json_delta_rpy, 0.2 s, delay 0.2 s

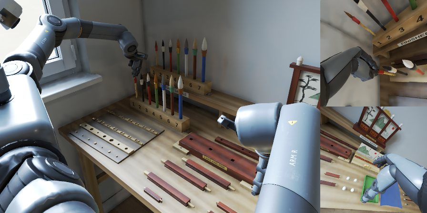R 539 -279 262, 0 0 -100, 100 0 0, 96, tips 17 -13 122, 29 106 123, 6 107 125, -18 107 121. L 604 626 198, -16 18 -97, -73 -69 -1, 0, tips 16 -39 123, 24 -55 124, 6 -53 124, -14 -43 56. Base. Camera 113 -542 711, 41 77 -49, 87 -49 -5

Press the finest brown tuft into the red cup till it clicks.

{"left": {"position": {"x": -0.2, "y": 0.8, "z": -5.4}, "index": {"index_x": 0.0, "index_y": 1.3, "index_z": -0.9}}}
